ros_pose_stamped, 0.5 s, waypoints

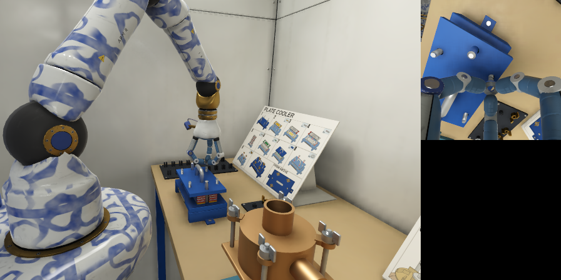R 479 152 960, 0 0 -100, 96 -28 0, 15, tips 0 -16 132, 14 7 132, -13 7 132. Base. Camera 53 -462 1232, 56 79 -25, 82 -57 2
pose: {position: {x: 0.4786, y: 0.1524, z: 0.9597}, orientation: {x: 0.799, y: 0.601, z: -0.002, w: 0.001}}
gripper: {position: 0.0152}
thumb: {thumb_x: 0.0000, thumb_y: -0.0159, thumb_z: 0.1325}
index: {index_x: 0.0137, index_y: 0.0074, index_z: 0.1318}
middle: {middle_x: -0.0134, middle_y: 0.0074, middle_z: 0.1321}
base: {forward: 0.0000, left: 0.0000, turn_left: 0.000}

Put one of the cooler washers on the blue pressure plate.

pose: {position: {x: 0.4786, y: 0.1530, z: 0.9546}, orientation: {x: 0.799, y: 0.601, z: -0.002, w: -0.007}}
gripper: {position: 0.0002}
thumb: {thumb_x: 0.0000, thumb_y: -0.0137, thumb_z: 0.1311}
index: {index_x: 0.0095, index_y: 0.0057, index_z: 0.1297}
middle: {middle_x: -0.0095, middle_y: 0.0055, middle_z: 0.1296}
base: {forward: 0.0000, left: 0.0001, turn_left: 0.000}
